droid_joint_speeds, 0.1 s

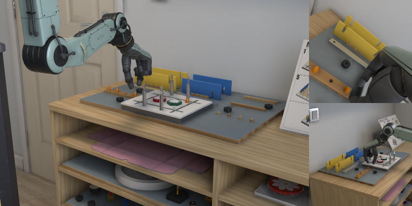R joints -21 -2 105 -8 -67 12, 540 167 82, 0 -1 -100, 99 17 0, 12, tips 19 34 149, 20 78 150, 8 52 89, -13 48 80. Torso joints 764. Base. Camera -442 -1012 495, 64 70 -31, 74 -68 0

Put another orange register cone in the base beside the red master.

[-0.01, 0.00, -0.03, -0.01, 0.03, 0.01, 0.90, 0.000, 0.000, 0.000, 0.000, 0.000, 0.000, 0.000, 0.000, 0.000, 0.000, 0.000, 0.000, 0.000, 0.000, 0.000, 0.00]
